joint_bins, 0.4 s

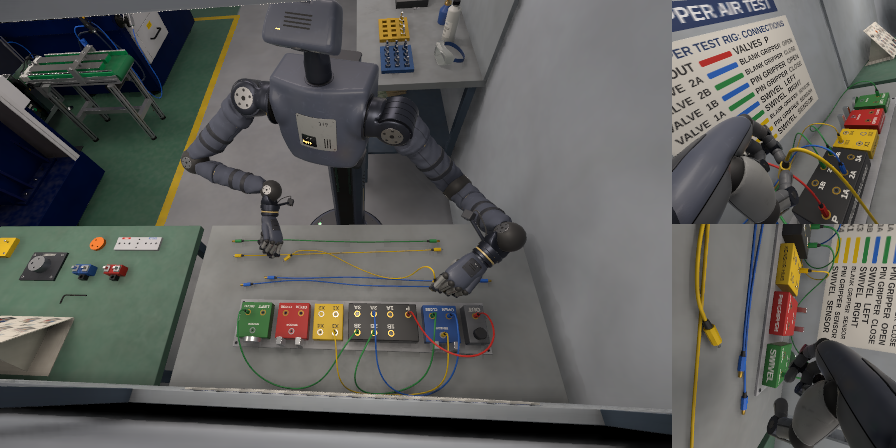R joints 38 47 -88 133 -19 -76 21, 425 -133 101, 64 -42 -64, 55 84 0, 10, tips 18 29 107, 17 66 108, 6 43 74, -10 40 66, -21 39 60. L joints -6 41 42 106 94 -83 -32, 430 428 252, 26 -42 -87, -81 39 -44, 2, tips 18 -34 107, 18 -57 108, 6 -45 63, -10 -43 55, -22 -42 50. Torso joints 806. Base. Camera 730 314 1053, -44 -22 -87, -31 95 -8

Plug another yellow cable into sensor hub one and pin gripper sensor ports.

111 97 111 105 101 121 133 28 128 128 128 128 128 128 128 128 128 128 128 128 128 128 128 128 128 128 128 128 128 128 0 128 128 128 128 128 128 128 128 128 128 128 128 128 128 128 128 128 128 128
